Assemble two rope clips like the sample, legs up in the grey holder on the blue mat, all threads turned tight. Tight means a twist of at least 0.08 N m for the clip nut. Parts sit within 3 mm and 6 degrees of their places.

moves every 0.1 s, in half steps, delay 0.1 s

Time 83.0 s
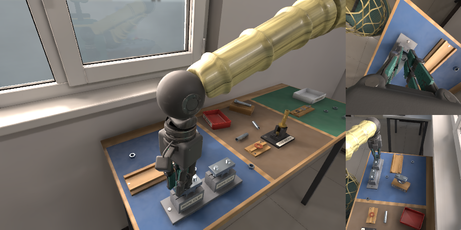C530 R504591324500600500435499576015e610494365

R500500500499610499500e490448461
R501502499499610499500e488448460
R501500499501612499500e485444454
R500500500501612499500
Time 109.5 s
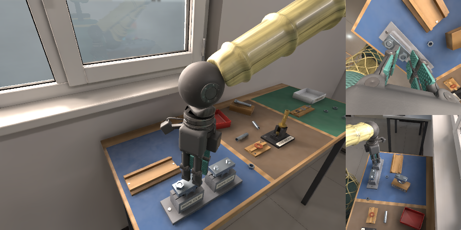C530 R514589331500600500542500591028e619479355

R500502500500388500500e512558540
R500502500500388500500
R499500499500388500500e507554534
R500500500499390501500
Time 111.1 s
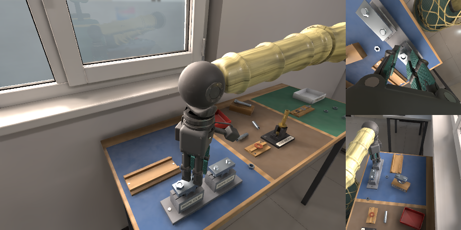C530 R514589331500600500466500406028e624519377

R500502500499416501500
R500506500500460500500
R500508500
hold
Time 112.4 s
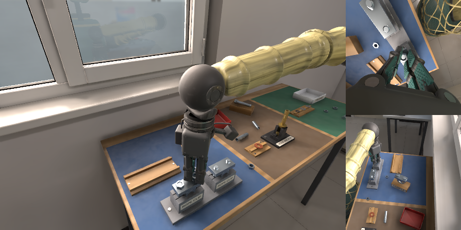C530 R514591331500600500462500408015e624520378

R500500500500608500500e501466487
R500500500500606500500e501466487
R499498499501606499500e499462486
R499498499501606499500e496460483
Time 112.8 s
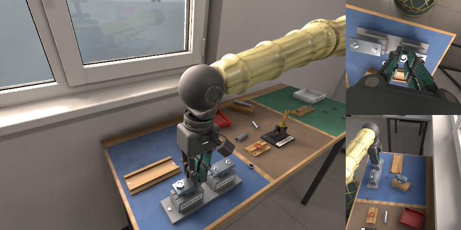C530 R514591331500600500407500463015e624513375

R499498499501606499500
R500498500501606501500e499458480
R500500500501606501500
R500500500500608500500e496458478
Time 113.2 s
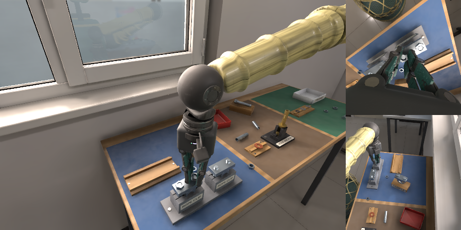C530 R514591331500600500408500539015e623504371

R500500500501608499500e493456475
R499500499501610499500e492454474
R500500500501612499500
R500500500501612499500e490446467
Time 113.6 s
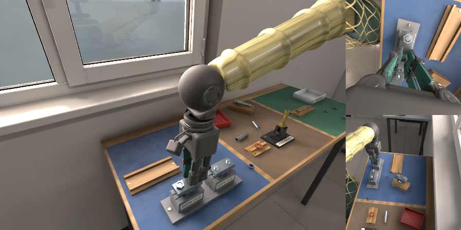C530 R514591331500600500465500594015e622494366

R500500500501612499500
R500500500501610499500e485446460
R499500499501612499500e484446458
R497500500501616499500
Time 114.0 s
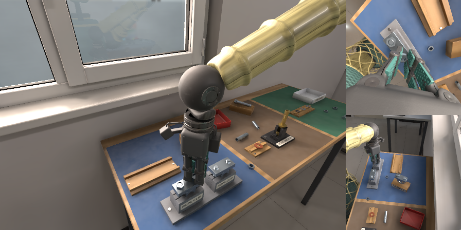C530 R514591331500600500545500589015e620483358

R499500501501616499500e478436444
R500500500501616499500e476440440
R500500500503618500500e471436433
R500500500503618500500
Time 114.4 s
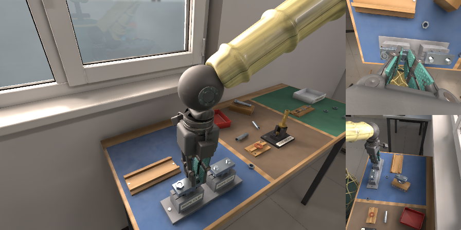C530 R514591331500600499597500524015e615470346

R499500499501590499500e470450438
R497500500500544500500
R500500503
hold
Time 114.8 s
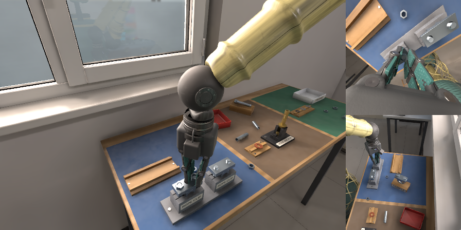C530 R514591331500600500593500462015e609460335

hold
R499492499501500499513
R499488499500492500500
R499490499500450500500e523524534
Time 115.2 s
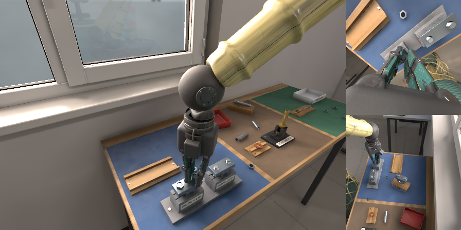C530 R514590331500600500592500461019e609460334

R500498500500406500500e533550565
R500502503499386501500
R500500500499384501500e532566569
R500498497500384500500e527568565
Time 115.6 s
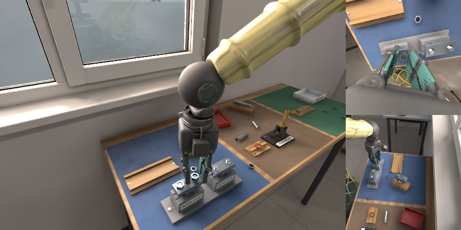C530 R514589331500600500598500518028e615468345

R500500500500384500500
R500502500499384501500e518562552
R500500500499386501500e518562549
R500502500500388500500e512558543
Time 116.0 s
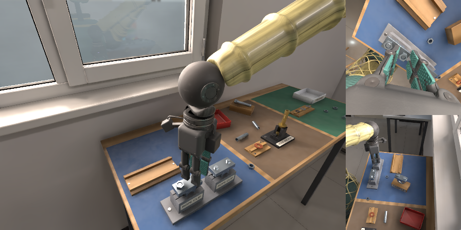C530 R514589331500600500551500586028e620482357

R500502500500390500500
R499500499500388500500e507554534
R499500499499388501500
R500500500499390501500e508552529
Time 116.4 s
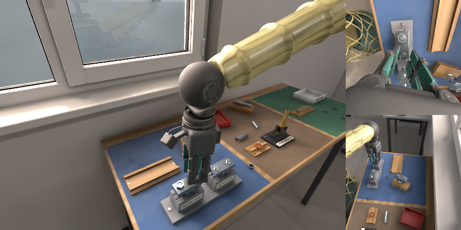C530 R514589331500600500470500596028e622494365

R500500500500392500500
R499500499500394500500e503546524
R500500500500394500500
R501500501500394500500e502546521
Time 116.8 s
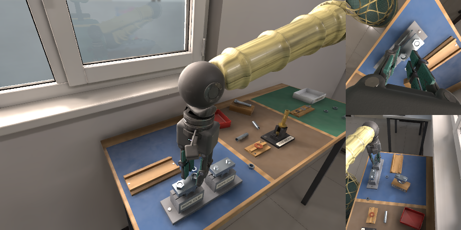C530 R514589331500600500410500545028e624504371

R500500497499392501500
R499502499499392501500e501542517
R500500500500394500500e499540516
R500500500500394500500
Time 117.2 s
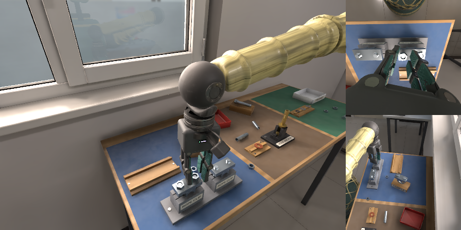C530 R514589331500600500406500467028e624513375

R500500500500394500500e501538514
R499500499500394500500
R500500500500394500500e498536511
R500500500499392501500
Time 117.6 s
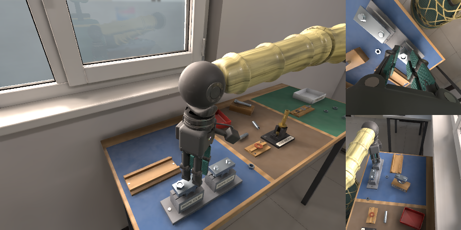C530 R514589331500600500457500410028e624521378

R500504500499416501500e498534509
R500510500500460500500
R499510499
hold
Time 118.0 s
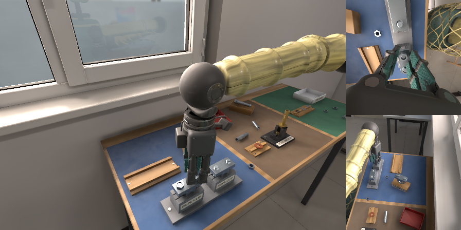C530 R514590331500600500513500401028e624527380

hold
R500500500500500500500
hold
R500500500500502500481
hold
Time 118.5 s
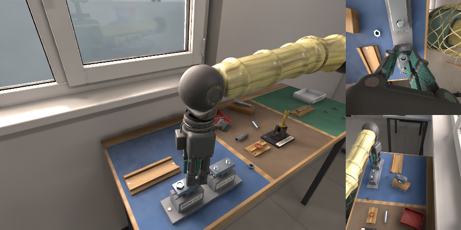C530 R514591331500600500513500401028e624527380

R500500500500526500500
R500500500500568500500e503480494
R499500499501596499500e501472493
R499500499501604499500e498468490
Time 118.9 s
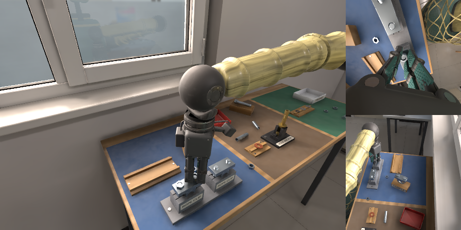C530 R514591331500600500480500402015e624525379

R499500499500606500500
R500500500500606500500e501464487
R500500500500608500500e499468489
R500500500500606500500e501466487
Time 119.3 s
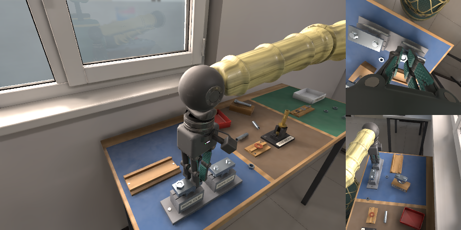C530 R514591331500600500416500445015e624518377

R499500499501604499500e498462485
R499498499501586499500
R499498499501558499500e501478493
R500498500500540500500
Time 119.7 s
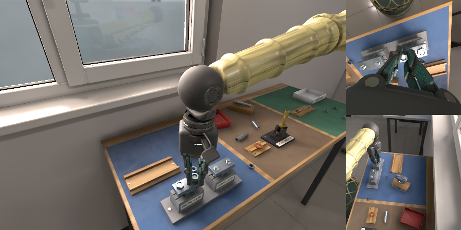C530 R514591331501600500401501510015e624510374

R500500500500536500500
R500498500500536500500
R499498499501534501500e501490496
R499500499501540501500
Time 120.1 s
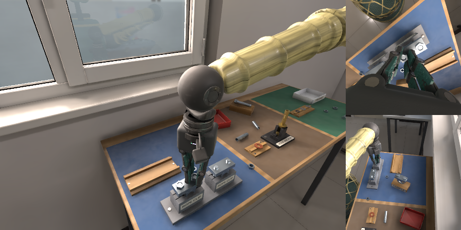C530 R514591331500600500407500537015e623507372

R500500500500566500500e498476487
R500500500500594500500e498464482
R500500500501604499500
R500500500501606499500e493454475
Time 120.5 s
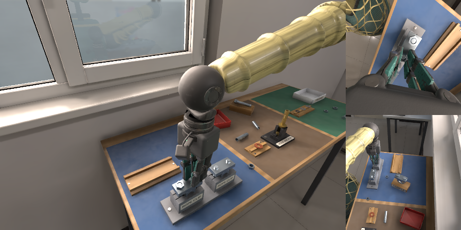C530 R514591331500600500440500580015e623502370

R499500499501608499500
R497500500500610500500e492452471
R500500500500612500500e491452468
R500500500501612499500e488448465
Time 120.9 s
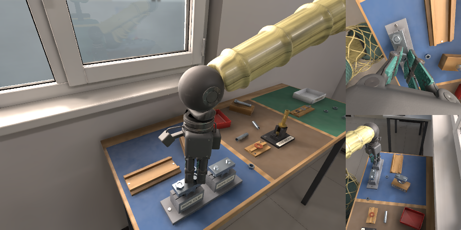C530 R514591331500600500516500599015e621491364

R500500500501612499500
R499500499501612499500e482442454
R500500500501612499500
R499500501501614499500e478440447
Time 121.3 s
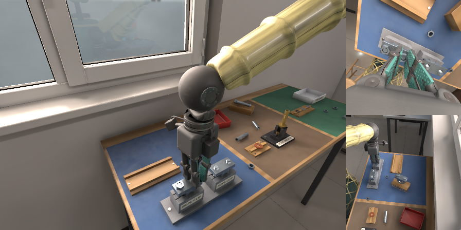C530 R514591331500600500584500555015e618479355

R499500501501616499500
R500500500501616499500e468436434
R500500500503596500500e473450443
R500500500503550500500
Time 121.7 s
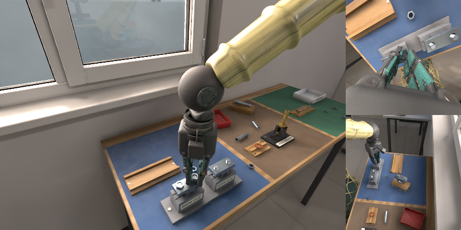C530 R514591331500600500597500474015e613466343

R500500500500514500500
hold
hold
R499492499500500500513
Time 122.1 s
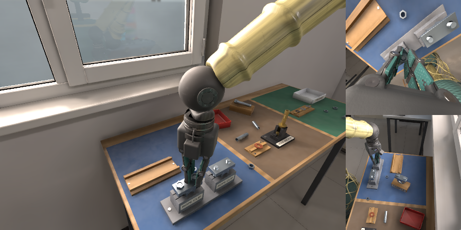C530 R514591331500600500592500461015e611463339

R499486499500492500500
R500488500500450500500
R501496501500406500500e530550557
R500500503499388501500e533568571
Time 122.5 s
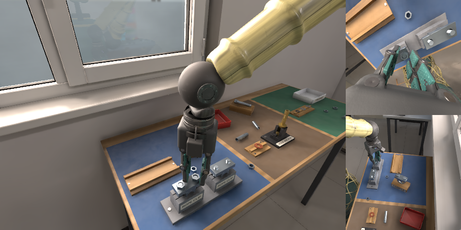C530 R514589330500600500599500485028e613464341

R499500501499384501500e529568567
R500500497500384500500e521564557
R500500497500388500500
R500500500499388501500e516558545
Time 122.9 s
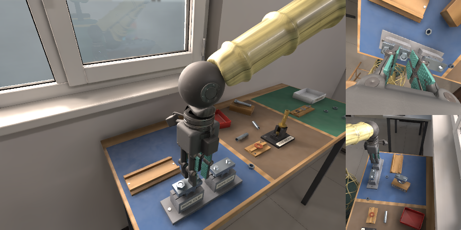C530 R514589331500600500576500565028e619478354

R500500500499388501500e513560545
R500502500500388500500e511560542
R500502500500388500500
R499500499500390500500e507550531
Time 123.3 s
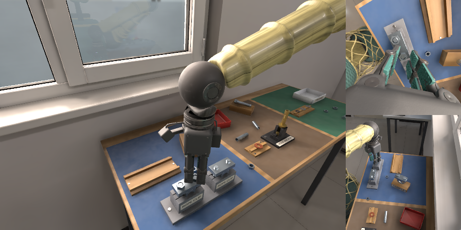C530 R514589331500600500503500600028e622491364

R500498500499392501500
R500500500499394501500e507548525
R499500499500394500500e503546524
R499500499500394500500
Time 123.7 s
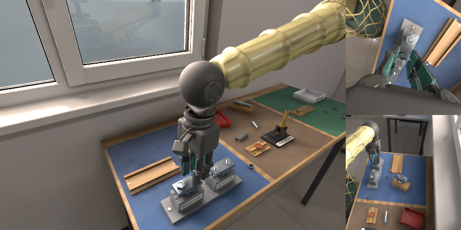C530 R514589331500600500430500572028e624501369

R500500500500394500500e502544521
R500500500499392501500
R500502500499392501500e502544518
R500500500500394500500e499540516
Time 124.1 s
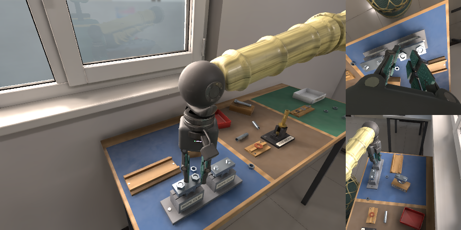C530 R514589331500600500400500500028e624510374

R500500497500394500500
R500500500500394500500e501536514
R500500500500394500500
R500502500499394501500e499540513
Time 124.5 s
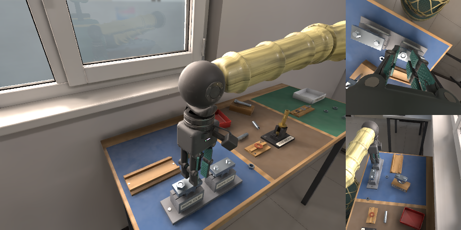C530 R514589331500600500429500429028e624518377

R499500499499392501500e499540513
R500500500500394500500e496536510
R500504500500410500500
R499510499500450500500
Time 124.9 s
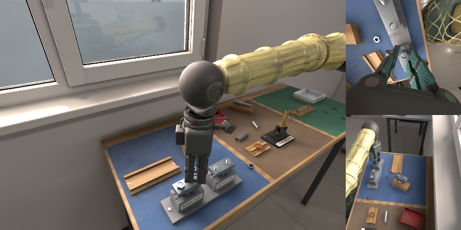C530 R514589331500600500499500400028e624526379

R500512500
R500508500
hold
hold
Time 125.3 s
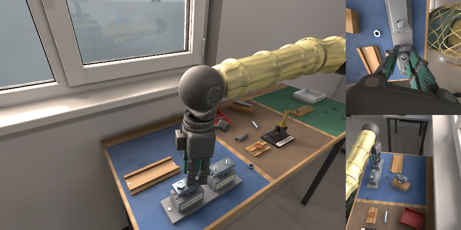C530 R514591331500600500513500401028e624528380

R499500499500502500481
R500500500500510500500e501504501
R500500500500546500500e501494499
R500500500500584500500e501476493
R499500499501602499500e500468492
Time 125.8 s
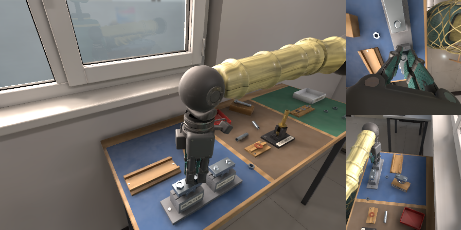C530 R514591331500600500499500400015e624528380

R499500499501604499500e500470492
R500500500500606500500
R500500500500606500500e502466489
R499500499501606499500e497468489
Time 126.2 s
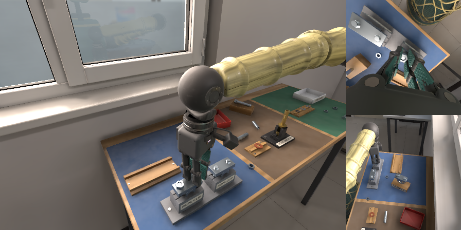C530 R514591331500600500430500429015e624521378

R499500499501606499500e498466487
R499500499500606500500e502462486
R500500500501606501500e501462484
R500500500501606499500e498462485
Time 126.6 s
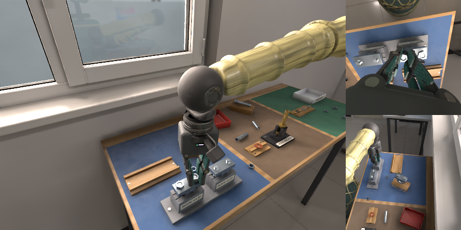C530 R514591331500600500400500500015e624514375

R499500499501604499500e496460483
R499500499501604499500e493458480
R500500500500606500500e495460479
R500500500500608500500e499456477
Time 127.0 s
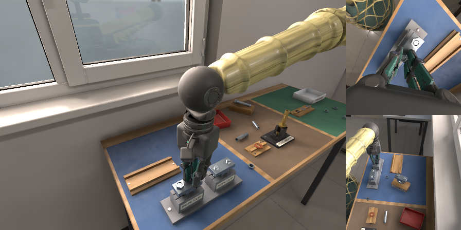C530 R514591331500600500429500570015e623505371

R500500500501608499500e495454476
R499500499501610499500e492452474
R497500500501610499500e490450469
R499500501501610499500e490448467
